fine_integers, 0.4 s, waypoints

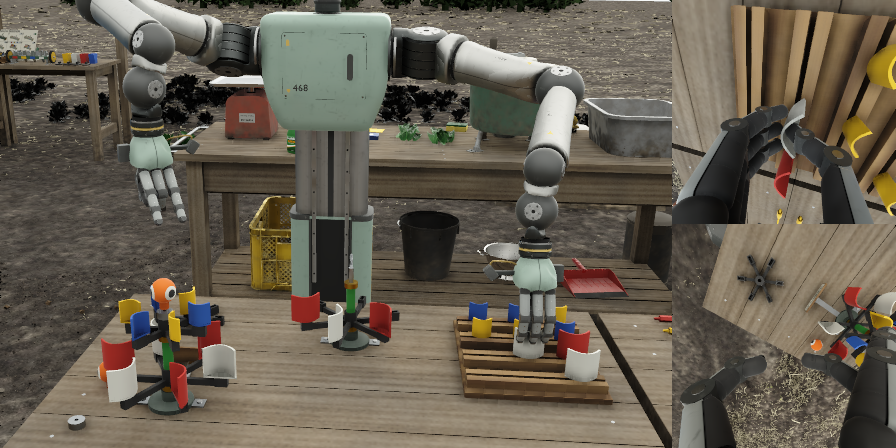R 554 -289 1132, -1 -1 -100, 81 59 -1, 36, tips 0 -27 129, 23 99 133, 0 26 131, -23 102 129. L 594 439 922, 22 1 -98, -98 -5 -22, 1, tips 0 10 146, 23 -5 147, 0 -9 148, -23 -7 146. Base. Camera 1872 167 1550, -95 -7 -31, -8 100 1
55374,-28939,113187,-14208,-27960,200,3565,0,-2735,12915,2303,9853,13276,0,2600,13086,-2303,10242,12916,59417,43936,92230,-21534,20514,-2206,141,0,1039,14556,2303,-497,14674,0,-872,14770,-2303,-657,14647,0,0,0

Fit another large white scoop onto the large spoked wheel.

55357,-28896,113203,-14203,-27954,196,3565,0,-2802,12919,2303,10196,12935,0,2664,13013,-2303,10187,12991,59440,41193,95564,-18901,23248,-1634,59,0,-679,13666,2303,225,14257,0,261,14247,-2303,-40,14323,12,18,1
